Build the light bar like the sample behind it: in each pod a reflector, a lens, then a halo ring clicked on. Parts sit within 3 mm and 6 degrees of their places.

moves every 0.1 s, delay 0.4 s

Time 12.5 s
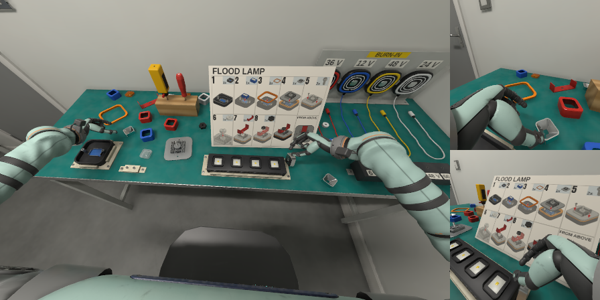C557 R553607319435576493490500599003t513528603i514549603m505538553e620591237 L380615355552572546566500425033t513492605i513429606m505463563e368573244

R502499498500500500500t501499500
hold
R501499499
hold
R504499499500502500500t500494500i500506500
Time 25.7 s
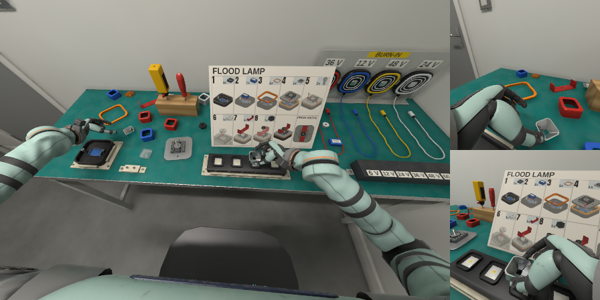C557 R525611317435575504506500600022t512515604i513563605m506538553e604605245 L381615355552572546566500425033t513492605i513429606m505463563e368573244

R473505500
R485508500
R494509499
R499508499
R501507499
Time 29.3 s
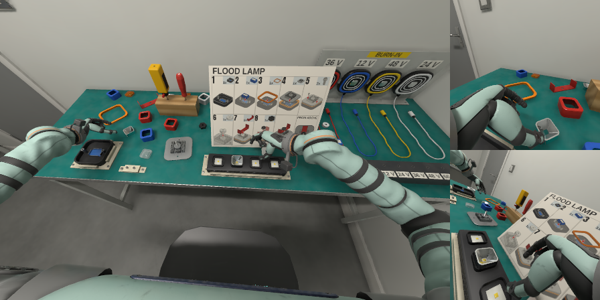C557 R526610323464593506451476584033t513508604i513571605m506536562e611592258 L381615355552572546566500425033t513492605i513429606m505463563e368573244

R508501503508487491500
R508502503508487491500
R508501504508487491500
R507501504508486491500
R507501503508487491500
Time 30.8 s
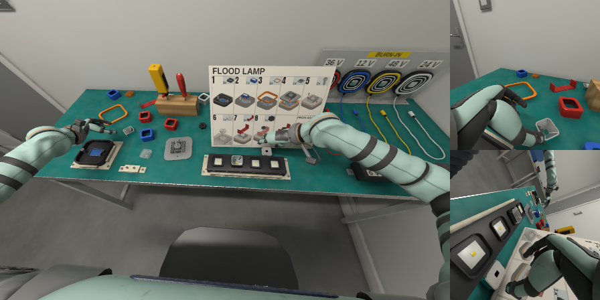C557 R539615332500592539401494514033t513508604i513571605m506536562e617576266 L381615355552572546566500425033t513492605i513429606m505463563e368573244

R500499499500500500500
hold
R501500499
R501510499
R500520499
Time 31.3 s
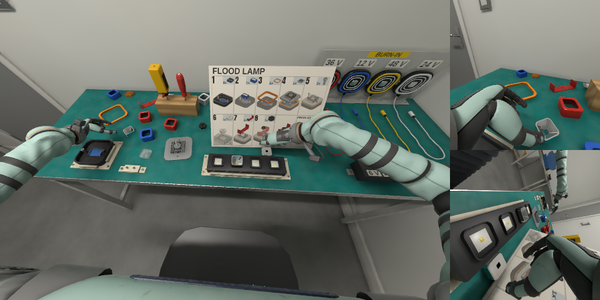C557 R540615333502590544400500504033t513508604i513571605m506536562e617575266 L381615355552572546566500425033t513492605i513429606m505463563e368573244

R500521499
R501518499
R500515499
R500513499t500503500i500497500
R501508499t500509500i500491500
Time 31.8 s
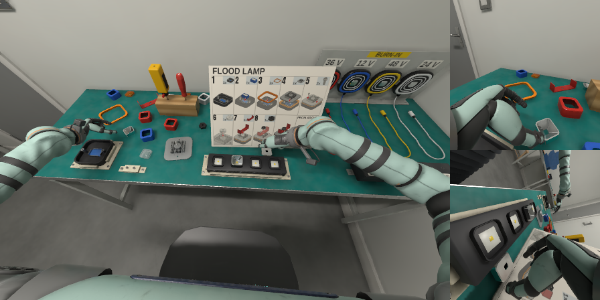C557 R540620333502590544400500504033t513508604i513571605m506536562e616578266 L381615355552572546566500425033t513492605i513429606m505463563e368573244

R501503499t500503500i500498500
Rt500507500i500494500m500500499
Rt500502500m500500501
Rt500504500i500495500
Rt500502500i500497500
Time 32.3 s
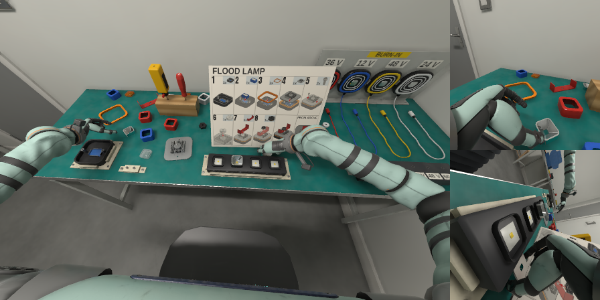C557 R540629333502590544400500504026t513512604i513566605m506536562e614582264 L381615355552572546566500425033t513492605i513429606m505463563e368573244

R500496499t500508499i501493499m500501498
R500485499t501513498i502488498m500500497
R501474498t501514497i502487497
R501469494498502502500t501515497i501486497m500500497e506487501
R502469490495504505500
R504474484492506507500i501486497m500500497
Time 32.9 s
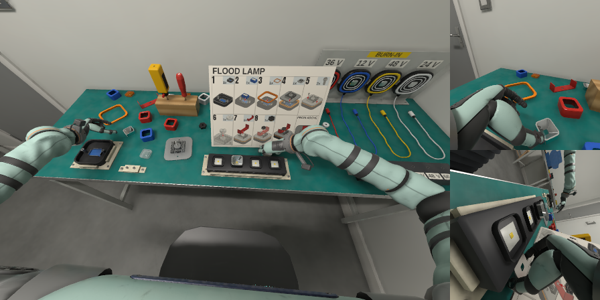C557 R540628333502590544400500504023t513515605i513563605m506537561e614582264 L381615355552572546566500425033t513492605i513429606m505463563e368573244

R504479480490508509500m500500497
R505481480489509510500
R505482481489509511500
R506486484489509511500m500500498
R507488488489509510500
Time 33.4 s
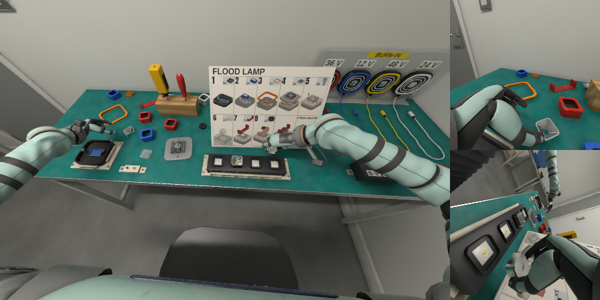C557 R541613327497593536401493512022t513515604i512563605m506537557e619575263 L381615355552572546566500425033t513492605i513429606m505463563e368573244

R508491491489509510500
R508493495489509510500m500501499
R509495497489509510500
R510496498489509510500
R510498499489510510500
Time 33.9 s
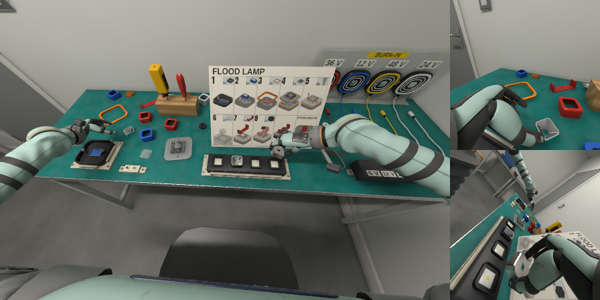C557 R543605319483597517408478532022t513515604i512563605m506537554e625568256 L381615355552572546566500425033t513492605i513429606m505463563e368573244

R510497499490510509500
R509497499490509509500
R510498499489510510500
R511499498490510510500
R511501497490509509500
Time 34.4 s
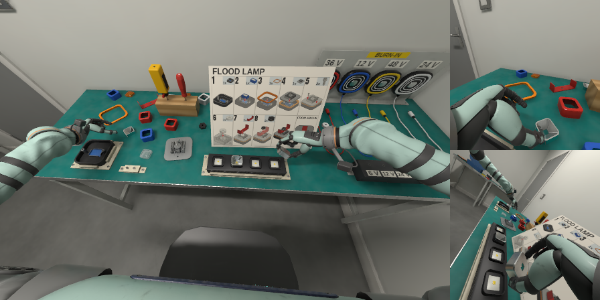C557 R548604317466594501421471554022t513515604i512563605m506538553e628566250 L380615355552572546566500425033t513492605i513429606m505463563e368573244

R513503495489509510500
R515506493489509510500
R516509492489509510500
R516511492489509510500
R516512491489509510500
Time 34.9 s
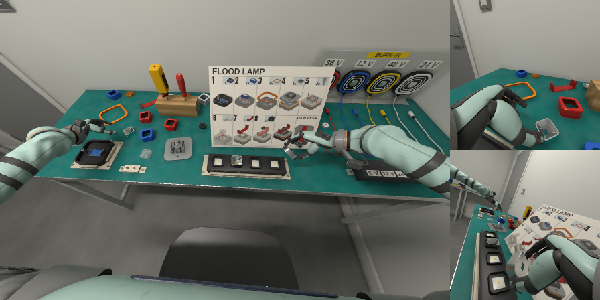C557 R552603316451587492436470571022t513515604i512563605m506538553e630566244 L380615355552572546566500425033t513492605i513429606m505463563e368573244

R516512492490510509500
R516512492490510509500
R515512493489509510500e497513484
R514512493489509510500e495517484
R513512493490510509500e494518483
